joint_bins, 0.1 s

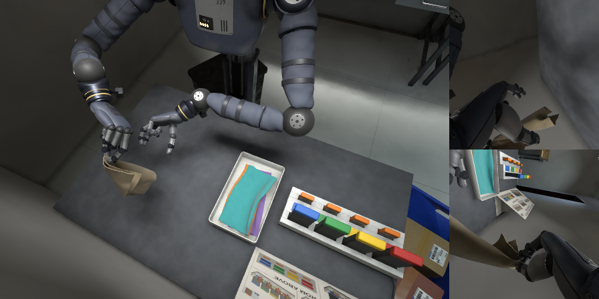R joints 53 40 -47 111 -128 50 125, 620 -93 358, 86 2 -50, -2 100 0, 0, tips 17 35 124, 24 50 126, 7 49 124, -10 43 56, -22 41 51. L joints 52 22 -92 113 -17 -53 1, 488 -91 194, 92 -3 -39, 3 100 0, 86, tips 15 4 124, 23 -97 126, 6 -97 125, -10 -40 66, -21 -39 59. Torso joints 795. Base. Camera 763 309 891, -43 -22 -88, -36 93 -6

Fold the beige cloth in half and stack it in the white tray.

128 128 128 128 128 128 128 0 128 128 128 128 128 128 128 128 128 128 128 128 128 128 128 127 126 130 121 125 131 130 228 128 128 128 128 128 128 128 128 128 128 128 128 128 128 128 128 128 128 128
